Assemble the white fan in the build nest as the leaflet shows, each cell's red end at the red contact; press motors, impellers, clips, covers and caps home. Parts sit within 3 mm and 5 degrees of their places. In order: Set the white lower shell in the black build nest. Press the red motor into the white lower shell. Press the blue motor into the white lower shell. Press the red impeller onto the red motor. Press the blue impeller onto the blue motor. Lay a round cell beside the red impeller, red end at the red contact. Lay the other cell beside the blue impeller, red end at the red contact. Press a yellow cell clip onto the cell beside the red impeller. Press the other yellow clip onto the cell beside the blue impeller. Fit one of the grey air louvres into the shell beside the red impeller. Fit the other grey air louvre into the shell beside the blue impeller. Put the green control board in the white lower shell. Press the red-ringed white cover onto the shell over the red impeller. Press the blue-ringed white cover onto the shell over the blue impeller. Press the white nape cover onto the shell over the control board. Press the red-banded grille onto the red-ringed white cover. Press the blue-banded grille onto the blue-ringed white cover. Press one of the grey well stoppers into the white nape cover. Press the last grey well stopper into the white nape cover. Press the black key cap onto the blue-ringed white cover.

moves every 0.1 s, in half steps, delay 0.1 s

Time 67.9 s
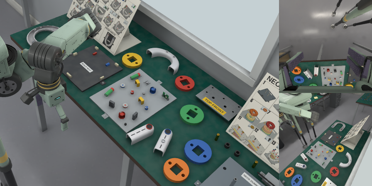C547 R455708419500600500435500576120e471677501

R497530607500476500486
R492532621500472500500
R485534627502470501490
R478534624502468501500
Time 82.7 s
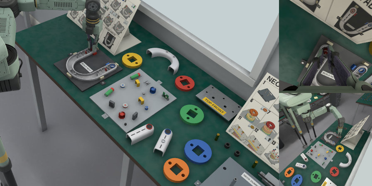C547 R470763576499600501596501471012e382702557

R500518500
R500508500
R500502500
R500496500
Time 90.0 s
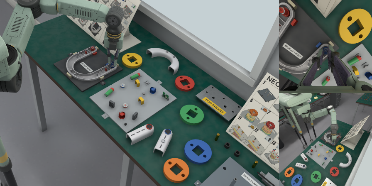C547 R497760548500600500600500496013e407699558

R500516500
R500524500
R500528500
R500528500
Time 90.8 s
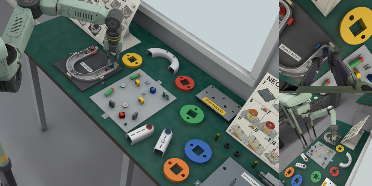C547 R497763548501600500600499496013e407700558

R500500500e502506501
R500494500
R500492500
hold
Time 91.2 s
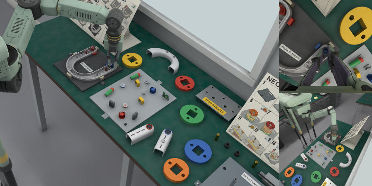C547 R497763548500600500600500496013e407701558

hold
hold
R500492500
R500486500
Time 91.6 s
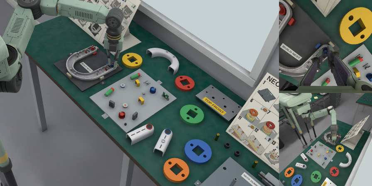C547 R497762548500600500600500496013e407701558

R500488500
hold
hold
R500498500
hold
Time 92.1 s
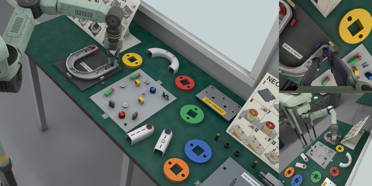C547 R497760548500600500600500496013e407700558

R500502500
R499510502
R499516502
R500514500
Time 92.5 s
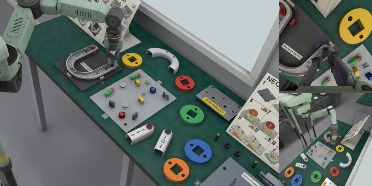C547 R497761548500600500600500496013e407700558

R500508500
hold
hold
hold
R500500500499500502510
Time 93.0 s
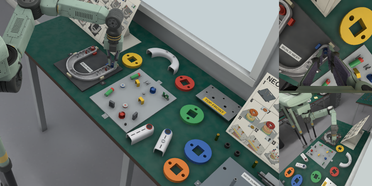C547 R497763548500600500600500496013e407701558

hold
hold
hold
hold
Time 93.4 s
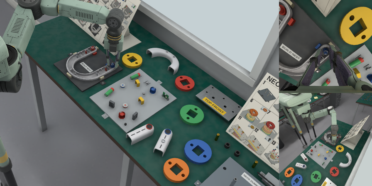C547 R497763548500600500600500496023e407701558

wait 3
R502478490
R503460474500500500505
R513458436
R520468401500500500509
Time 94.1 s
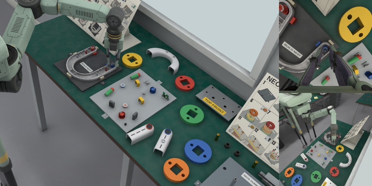C547 R497759546500600500600500496023e408699557

R524482377
R524492370500500500504
R524500372
R524500372500500500504e570490477
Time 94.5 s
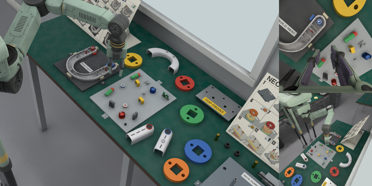C547 R502754522500600500600500496035e417693554

R525500369e582516479
R524502370e588526475
R524508372e588514464
R523514379
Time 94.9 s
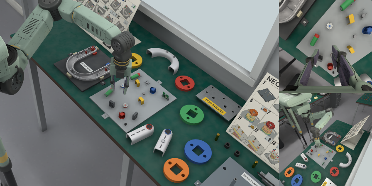C547 R507754495500600501600500496039e434694549

R517528408
R512538438
R506532472
R503516492
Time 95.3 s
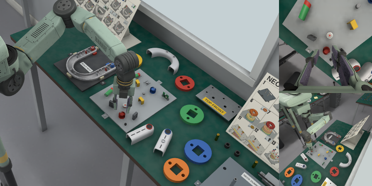C547 R510758476499600501600501496039e449695541

hold
R499500502
hold
hold
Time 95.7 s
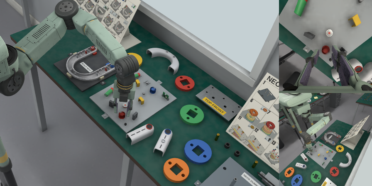C547 R511762474500600500600500496039e450696540

R500512500
R501524498
R501524498498502499500
R500516500498502499478
R499510502500500500500
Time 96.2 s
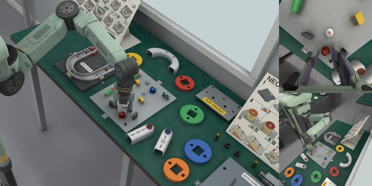C547 R511765474500600500600500496039e450698541

R500504500500498500500
hold
hold
hold
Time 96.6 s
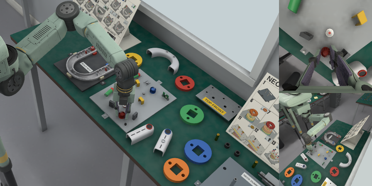C547 R511766474500600499600500496027e450698541

hold
hold
R499472504
R494444515
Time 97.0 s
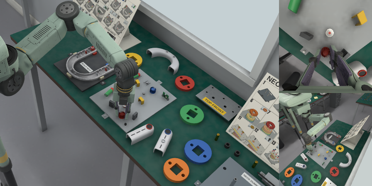C547 R511766474500600499600500496026e450698541

R479430550
R466436588e423482540
R455458618e402498551
R450480631e391510554
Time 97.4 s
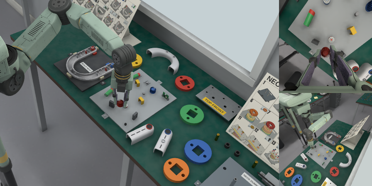C547 R507754483501600499600499496026e440693545

R448496630e392516545
R446500634502500501500e393516535
R447502632e399518527
R449502633e403520520
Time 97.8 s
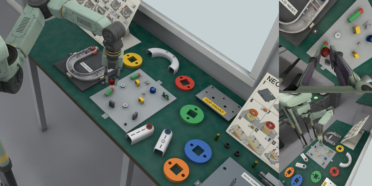C547 R496751511501600499600499496026e417696555

R450500631e410522514
R450500631
R449500633
R446502634
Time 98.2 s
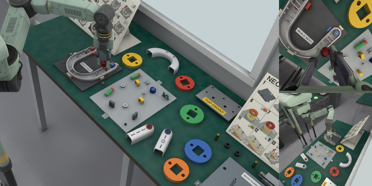C547 R487751535501600499600499496026e397701559

R446504634
R450506629
R459516606
R469526578
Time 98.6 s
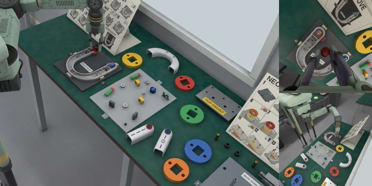C547 R475751563501600499600499496026e385704558

R485524541
R497512514
hold
hold
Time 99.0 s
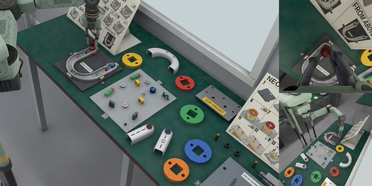C547 R470756577500600499600500496026e382706558

hold
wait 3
R503502499
hold
hold
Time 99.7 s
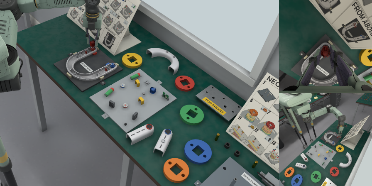C547 R470756577500600500600500496026e382706558

hold
R497506501
R497514501
R500522500
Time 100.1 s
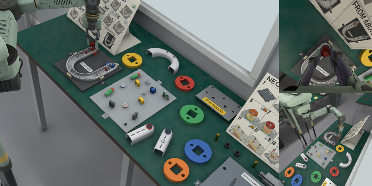C547 R470757577500600500600500496026e382706558

R500528500
R501530498
R500528500
R500528500
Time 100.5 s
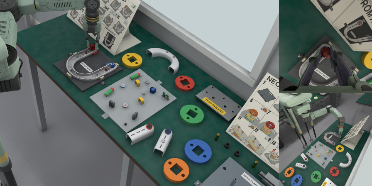C547 R470760577501600500600499496026e382708559

R500526500497500501500
R500518500e499516502
R500508500
R500500500
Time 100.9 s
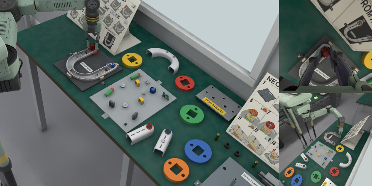C547 R470760577501600500600499496026e382709559

R500494500
R500492500
hold
hold
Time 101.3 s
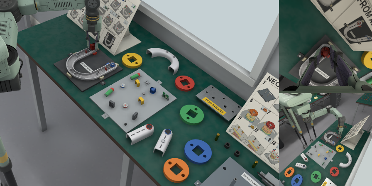C547 R470760577500600500600500496026e382709559

hold
R500504500
R500506500500500500510
R500506500
hold
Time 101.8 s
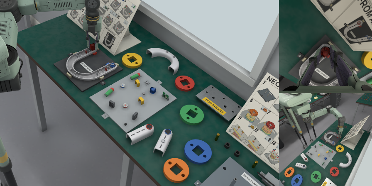C547 R470760577500600500600500496027e382709559

hold
hold
hold
R501476498
R509452493
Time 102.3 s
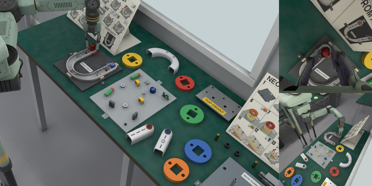C547 R470760577500600500600500496036e382709559

R540448466
R572464439
R593480421
R601490416
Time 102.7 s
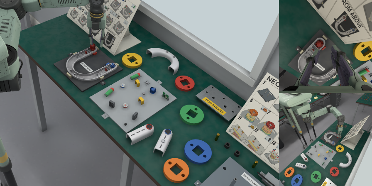C547 R478752570500600500600500496036e389704559

R599498417
R602500414498500499503
R599502415e601500486
R599500415501500498500e604498479
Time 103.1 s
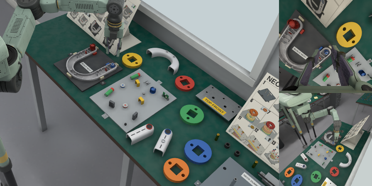C547 R496750555500600500600500496036e410701558

R599500417e602498472
R601500416e606496462
R601502416e606498454
R601504416e605504447
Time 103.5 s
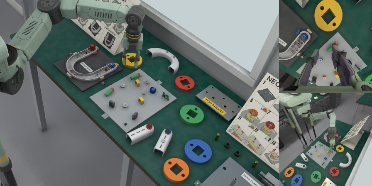C547 R517750537500600500600500497039e432700552

R596516420
R590530422
R565546445
R537556469
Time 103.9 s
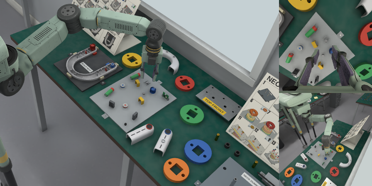C547 R540753518500600500600500497039e453702540

R514544490
R505520498
hold
R499500502500500500500
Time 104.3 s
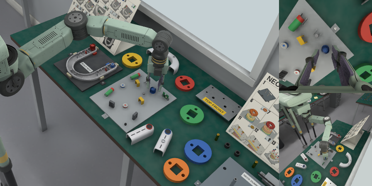C547 R545762513500600500600500497039e458706537

hold
hold
R500512500500498500500
R500524500
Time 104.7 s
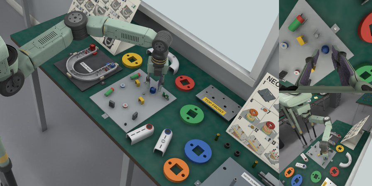C547 R545762513500600500600500497039e458706537

R500526500
R500516500500500500478
R500508500
hold
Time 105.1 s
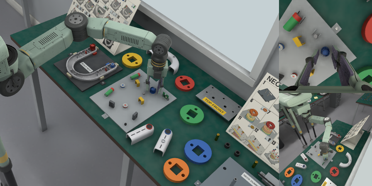C547 R545766513500600500600500497039e458708537

R500500500500502500500
hold
hold
hold
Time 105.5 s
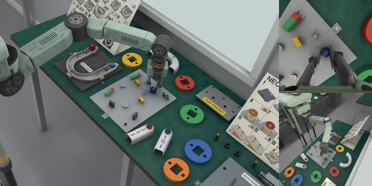C547 R545766513500600500600500497027e458708537

hold
hold
R497476503
R488450508500502500500
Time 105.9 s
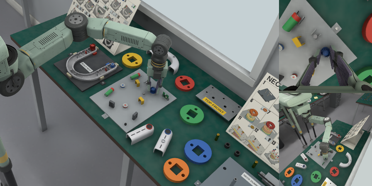C547 R545766513500600500600500497026e458708537

R462434527500508500500
R433438548500512500500
R407456566500514500500
R397480571499516502500
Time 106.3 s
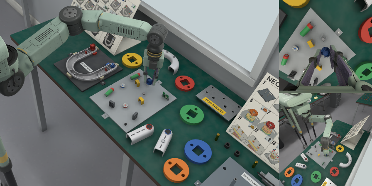C547 R538754519501600500600499492026e450702542

R391494577499518502500e391504558
R391498577499518502500
R393504576499516502500
R399508572499514502500
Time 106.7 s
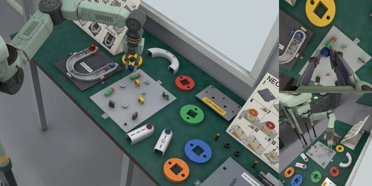C547 R519752532501600500598499481026e428701554

R413516562499512502500
R437522543499508502500
R468522522
R491512507
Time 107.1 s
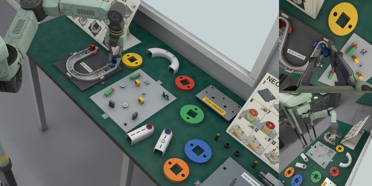C547 R498754547501600500596499471026e409704559

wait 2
R500500500
hold
R500502500
R500506500497500501500
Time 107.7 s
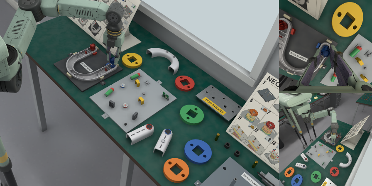C547 R497756548500600500596500471026e407705559

R500514500
R500522500497500501500
R500528500
R500530500
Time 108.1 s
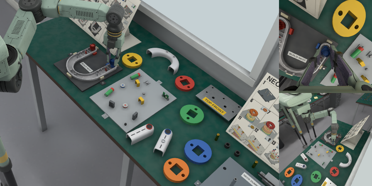C547 R497759548499600498596500471026e408706559

R500528500
R500528500
R500526500
R500518500
